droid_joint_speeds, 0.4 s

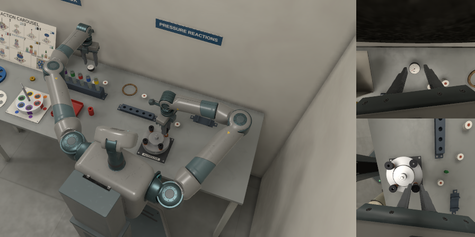R joints 106 21 -92 122 -76 85 -164, 440 -22 134, 0 1 -100, 100 -9 0, 27. L joints 99 54 -105 49 99 -87 12, 682 633 63, 0 0 -100, 29 -96 0, 57. Torso joints 585. Base. Camera -406 -425 1623, 52 21 -83, 46 -89 6

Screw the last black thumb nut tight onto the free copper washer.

[-0.05, 0.00, -0.03, 0.02, -0.06, -0.02, 0.01, 0.92, 0.00, 0.00, 0.00, 0.00, 0.00, 0.00, 0.00, 0.56, 0.000, 0.000, 0.000, 0.000]
